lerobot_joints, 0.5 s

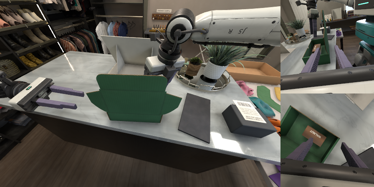R joints 114 28 -103 100 -78 75 48, 492 -66 133, 21 12 -97, 38 -93 -3, 98. L joints 80 81 -92 94 -12 77 -102, 398 244 157, -4 -98 -20, -100 5 -3, 50. Torso joints 381. Base. Head 0 45. Camera 152 0 434, 71 0 -70, 0 -100 0
{"right_j1.pos": 114.2, "right_j2.pos": 28.1, "right_j3.pos": -102.6, "right_j4.pos": 99.7, "right_j5.pos": -78.4, "right_j6.pos": 75.0, "right_j7.pos": 48.3, "right_grip.pos": 77, "left_j1.pos": 80.0, "left_j2.pos": 80.9, "left_j3.pos": -92.2, "left_j4.pos": 93.8, "left_j5.pos": -11.8, "left_j6.pos": 77.1, "left_j7.pos": -101.8, "left_grip.pos": 39, "t1.pos": 381.5, "forward.pos": 0.0, "left.pos": 0.0, "turn_left.pos": 0.0, "pan.pos": 0.1, "tilt.pos": 44.6}

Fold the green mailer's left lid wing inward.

{"right_j1.pos": 107.8, "right_j2.pos": 60.2, "right_j3.pos": -96.3, "right_j4.pos": 113.8, "right_j5.pos": -74.4, "right_j6.pos": 61.2, "right_j7.pos": -2.2, "right_grip.pos": 57, "left_j1.pos": 80.0, "left_j2.pos": 80.9, "left_j3.pos": -92.2, "left_j4.pos": 93.8, "left_j5.pos": -11.9, "left_j6.pos": 77.1, "left_j7.pos": -101.8, "left_grip.pos": 39, "t1.pos": 381.5, "forward.pos": 0.0, "left.pos": 0.1, "turn_left.pos": 0.0, "pan.pos": 0.1, "tilt.pos": 44.6}
